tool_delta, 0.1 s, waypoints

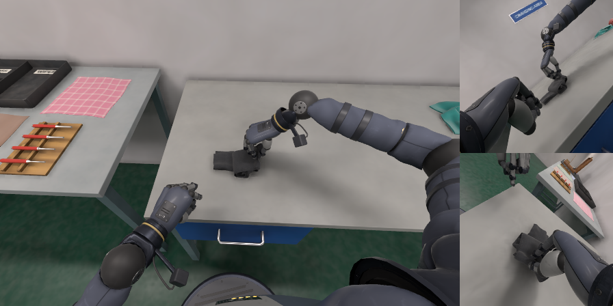R 85 522 399, 1 100 -1, -100 1 5, 2, tips 15 33 125, 20 50 125, 4 51 126, -13 48 122, -28 49 109. L -86 499 238, 30 77 57, -35 64 -68, 0, tips 21 -44 80, 18 -48 125, 6 -43 75, -10 -40 66, -22 -38 60. Base. Head -12 52. Camera 1376, 0 79 62, 100 0 0

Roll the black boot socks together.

R500494494505500500498t502520493i499490496m500495498r500500500l500500500 L501500500501500501500t500499500i500500500m500500500r500500500l499499501 B500500501 E500500
